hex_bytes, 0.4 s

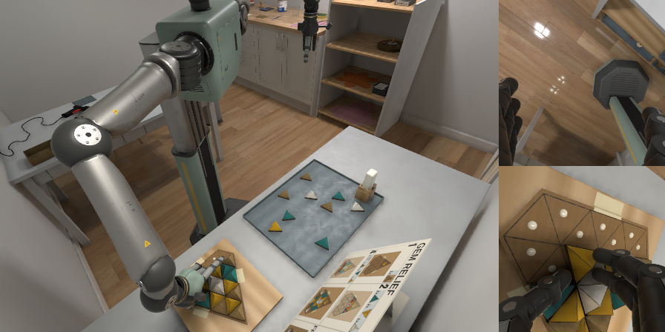R -192 762 317, 17 89 42, 41 -45 80, 21, tips 0 -21 145, 23 20 146, 0 18 147, -23 89 139. L 246 459 1272, 0 100 0, -26 0 -96, 126, tips 0 76 145, 23 -74 147, 0 -74 147, -23 -74 147. Base. Camera 1653, -5 68 73, 100 7 0

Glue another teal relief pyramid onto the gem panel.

8048157FB800800800CF48008008008008008008008208018008507C9800800800800800800000800800800800800800800800800800800800800800800
